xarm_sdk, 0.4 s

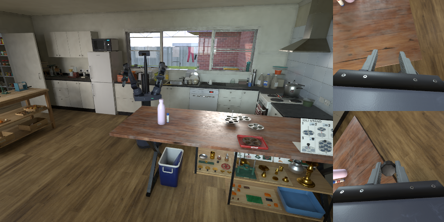R 498 -404 359, 55 -26 -80, -79 -46 -40, 30. L 528 87 364, 43 -41 -80, -69 -73 0, 48. Base. Camera 3067 -493 894, -91 25 -34, 27 96 0
right.set_servo_cartesian([497.5, -404.3, 358.8, -153.6, -27.1, -72.7])
right.set_gripper_position(232)
left.set_servo_cartesian([528.0, 86.9, 363.7, 179.9, -36.8, -43.4])
left.set_gripper_position(373)
base.move(0.0, 0.0, 0.0)

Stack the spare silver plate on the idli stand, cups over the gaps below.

right.set_servo_cartesian([497.5, -404.7, 358.7, -153.6, -27.1, -72.7])
right.set_gripper_position(0)
left.set_servo_cartesian([528.1, 86.6, 363.7, 179.8, -36.8, -43.4])
base.move(8.0, 17.7, -0.3)
